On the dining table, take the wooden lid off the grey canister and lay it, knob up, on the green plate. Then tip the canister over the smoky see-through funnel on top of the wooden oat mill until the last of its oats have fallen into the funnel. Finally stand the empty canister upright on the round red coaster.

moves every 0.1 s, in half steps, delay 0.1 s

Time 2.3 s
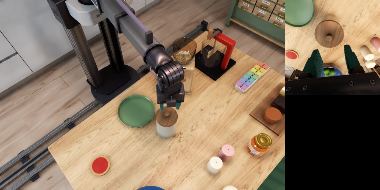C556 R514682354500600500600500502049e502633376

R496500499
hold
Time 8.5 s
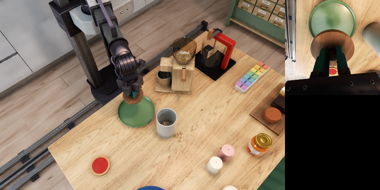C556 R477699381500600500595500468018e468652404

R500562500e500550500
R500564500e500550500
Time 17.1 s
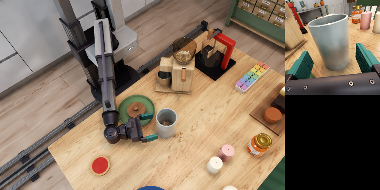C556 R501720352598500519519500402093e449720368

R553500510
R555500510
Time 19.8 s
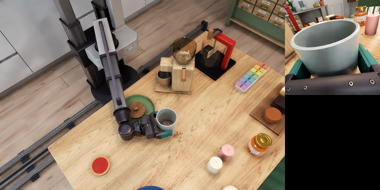C556 R516719355598500519519500402089e462718370

R500452500e500456500
R500442502e500450502
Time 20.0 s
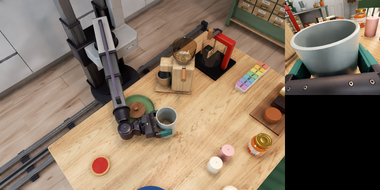C556 R516715355598500519519500402089e462714370

R500436502e500450502
R500434500e500450500
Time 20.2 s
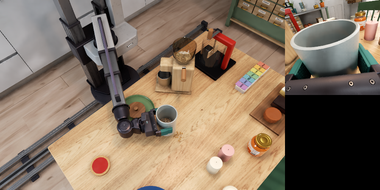C556 R516710355598500519519500402089e462708370

R500436500e500450500
R500442500e500450500
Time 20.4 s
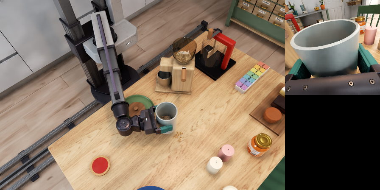C556 R516704355598498519519500402089e462703370

R500444502e500452502
R500442500e500450500
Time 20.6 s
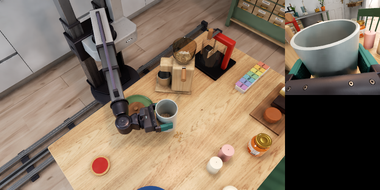C556 R516699355598498519519500402089e462698370

R500442500e500450500
R500442500e500450500
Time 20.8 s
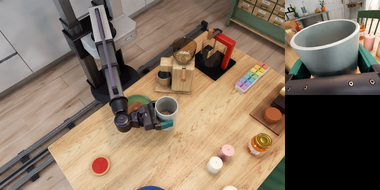C556 R516694355598498519519500402089e462693370

R500442502e500450502
R500440502e500450502
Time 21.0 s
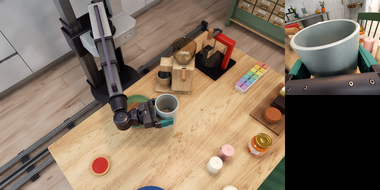C556 R516689355598498519519500402089e462688370

R500442500e500450500
R500442500e500450500
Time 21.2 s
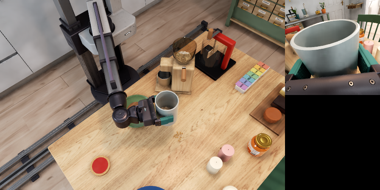C556 R516684355598498519519500402089e462683370

R500442500e500450500
R500442500e500450500
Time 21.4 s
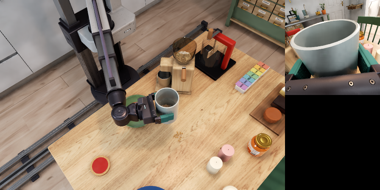C556 R516679355598498519519500402089e462678370

R500444500e500450500
R500442500e500450500
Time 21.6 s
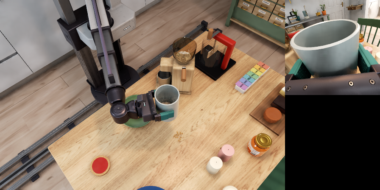C556 R516674355598498519519500402089e462673370

R500442502e500450502
R500442502e500450502
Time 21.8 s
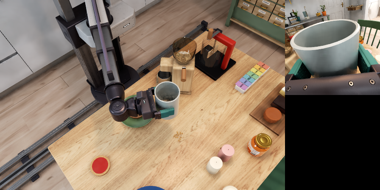C556 R516669355598498519519500402089e462669370

R498444500e500450500
R498442500e500450500
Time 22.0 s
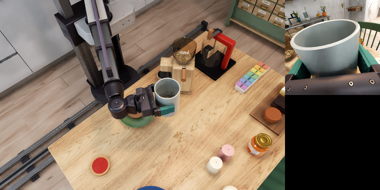C556 R516665355598498519519500402089e462666370

R500442500e500450500
R500442502e500450502
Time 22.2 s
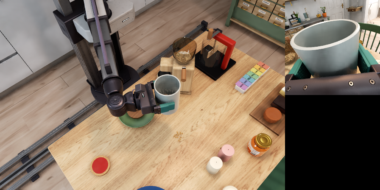C556 R516659355598498519519500402089e462658370

R500448502e500450500
R500454500e500450500
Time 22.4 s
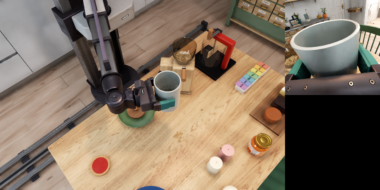C556 R516654355598498519519500402089e462653370

R500464500e500462500
R500476500e500478500
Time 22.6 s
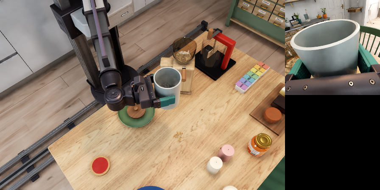C556 R516650355598500519519500402089e462649370

Re500494500
hold
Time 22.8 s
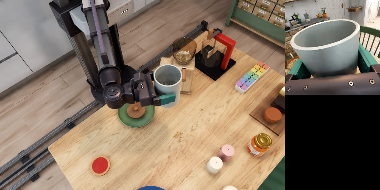C556 R516648355598500519519500402089e462648370

hold
R505498513490502498500
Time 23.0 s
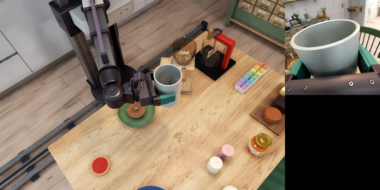C556 R516648355598500519519500402089e462648370

R512498527479506495500
R519498543469508493500
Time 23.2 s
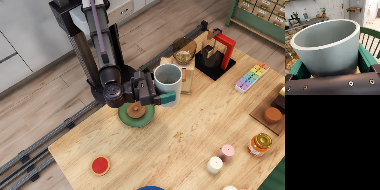C556 R517648356598500518518496402089e462648371

R521498550462508494500
R523500554461508493500
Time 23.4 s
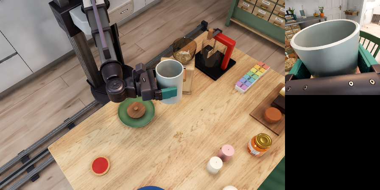C556 R519648361599500515515485402089e463648376

R521500552460508495500
R521498550460508495500
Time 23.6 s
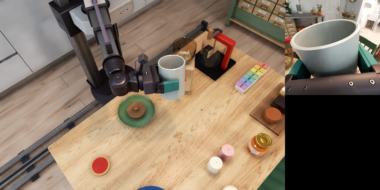C556 R522648367599500512511468406089e466648385

R522498548460510495500
R520498548460510495500
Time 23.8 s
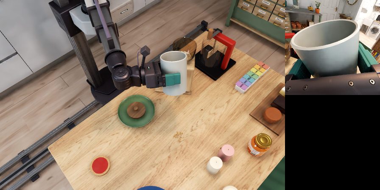C556 R524648372600500509508455411089e467648391

R518500547460508497500
R518500545460508497500
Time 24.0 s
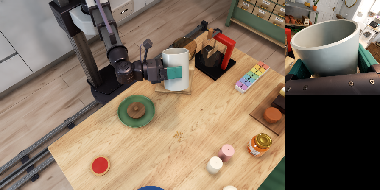C556 R526648376600500505504443418089e468648397

R518500545459510499500
R518498545461510499500
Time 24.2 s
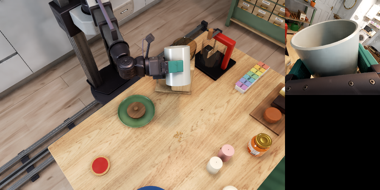C556 R528648381600500502502432427089e470648403

R517500543459508499500
R517498541459508499500
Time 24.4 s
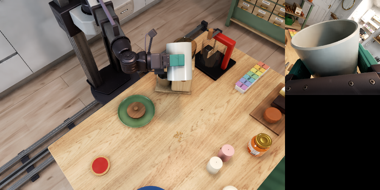C556 R530648385600500499499423437089e471648408

R516500538459508501500
R514500536461510501500
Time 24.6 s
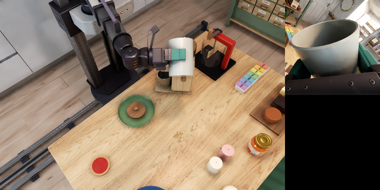C556 R531648389600500496498414448089e472648413

R515500534459508501500
R513498532458508503500
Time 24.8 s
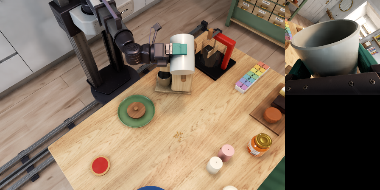C556 R533648392600500493497408461089e473648418

R512498529458508503500
R510498527460510503500
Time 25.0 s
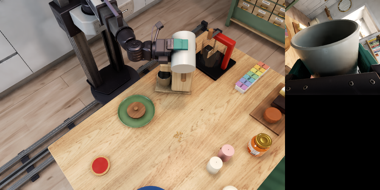C556 R534648395599500490498403474089e474648422

R509500523460510503500
R508500520460508505500
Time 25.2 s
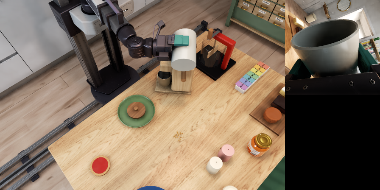C556 R535648397599500486498401488089e475648426

R503500515462504506500
R501498515464500506500
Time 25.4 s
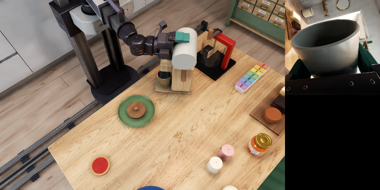C556 R536648399599500484500400501089e475648428

R501498515468500505500
R503498515470500506500
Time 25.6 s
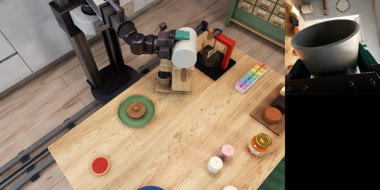C556 R536648400599500485502401512089e475648429

R503498513472500504500
R502498511477500503500
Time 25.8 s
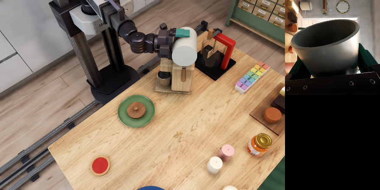C556 R536648401599500485504403522089e475648430

R500500510477500503500
R501500513479500503500
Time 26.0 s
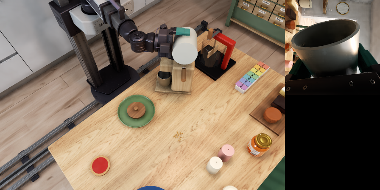C556 R536648402599500485505404529089e475648431

R501500513479500503500
R501500513479500503500
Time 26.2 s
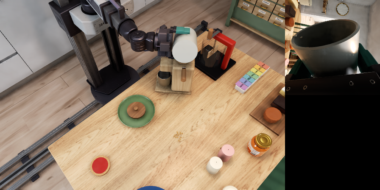C556 R536648403599500484506407536089e475648432

R501500513477500503500
R501498513477500501500
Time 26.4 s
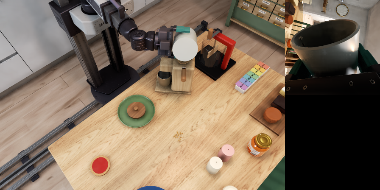C556 R536648405599500484507410543089e475648433

R503498513479500501500
R501500515479500503500
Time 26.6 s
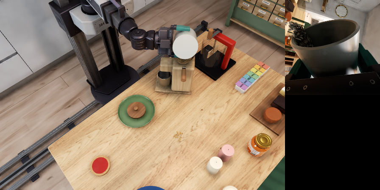C556 R537648406599500484507413549089e475648434

R501500515479500503500
R501498515477500503500
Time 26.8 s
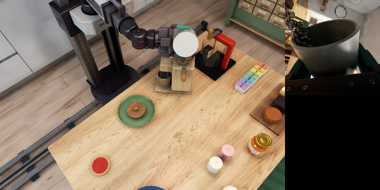C556 R537648407599500484509417556089e475648436

R503498515477500503500
R503498515479500503500
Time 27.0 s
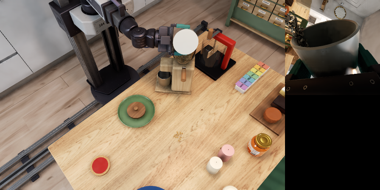C556 R537648408599500484510422562089e475648437

R501500513481500504500
hold
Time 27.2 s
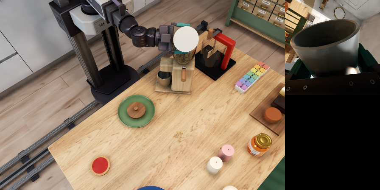C556 R537648410599500484510425566089e475648438

hold
R500498500
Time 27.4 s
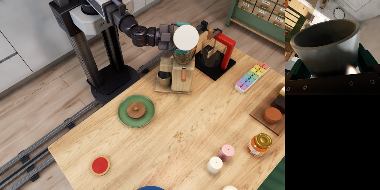C556 R537648410599500484511428568089e475648438

hold
hold
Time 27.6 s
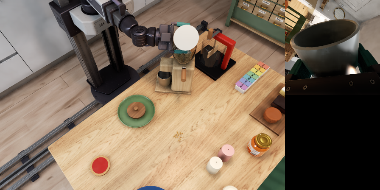C556 R537648410599500484511428568089e475648438

R500498502498500500500
R498498498504500499500
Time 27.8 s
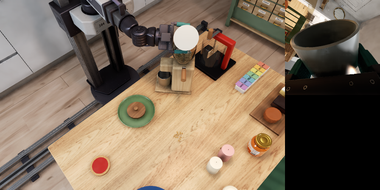C556 R537648410599500484511428568089e475648439

R498498491515500497500
R498498483526500496500
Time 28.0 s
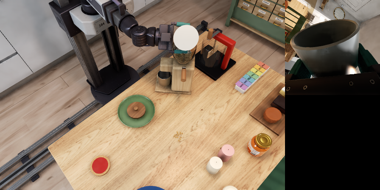C556 R537648409599500484510425565089e475648438

R497498479532500495500
R495498476536500494500
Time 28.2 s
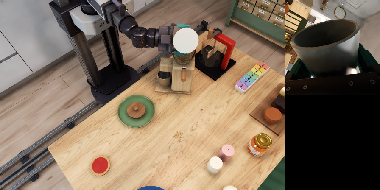C556 R537648407599500484509418557089e475648436

R495498476538500494500
R497498477541500493500
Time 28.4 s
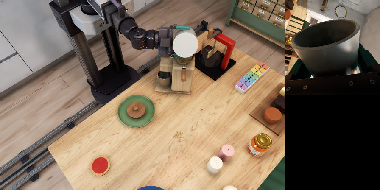C556 R537648406599500484507413548089e475648435

R497498479541500493500
R497498479538500494500
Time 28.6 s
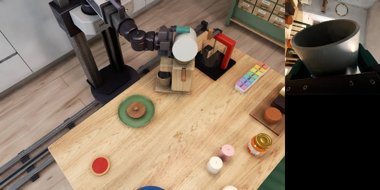C556 R536648403599500484505405532089e475648432

R496498481538500494500
R496498481538500494500
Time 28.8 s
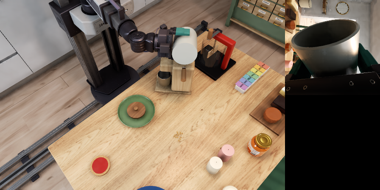C556 R536648401599500485503402519089e475648430

R496498483540500495500
R490498479541502493500
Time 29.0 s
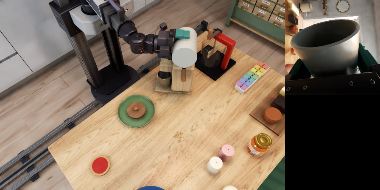C556 R535648399599500485501400505089e475648428

R480498473539502492500
R463500465539504492500
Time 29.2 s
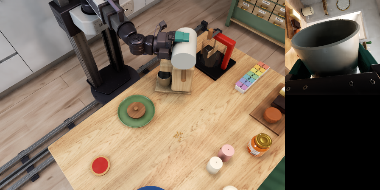C556 R534648397599500484498400491089e474648426

R451498456539504492500
R442498448539506492500
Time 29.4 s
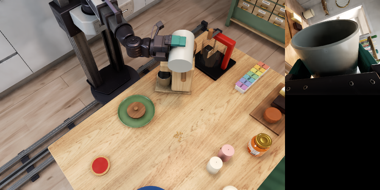C556 R529648393598500482496403477089e470648423

R436498440539506492500
R429500435539506492500
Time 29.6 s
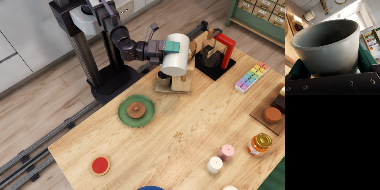C556 R523648387598500481493407464089e465648419

R425500432539504492500
R422498427539504492500
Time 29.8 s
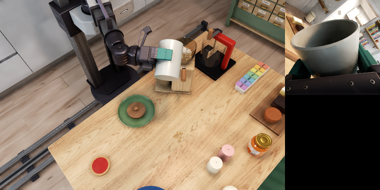C556 R516648380598500479490413452089e460648414

R417498424537504490500
R413498421537506490500
